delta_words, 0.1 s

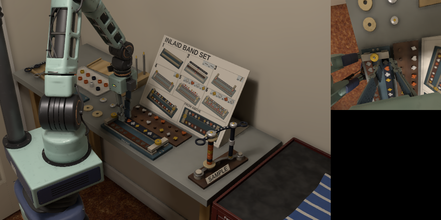R -157 1046 1512, 0 100 0, 60 0 80, 23. Base. Camera 1093, 0 56 83, 100 0 0

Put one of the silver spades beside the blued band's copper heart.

R up 1 away 1 open 9 B500500500
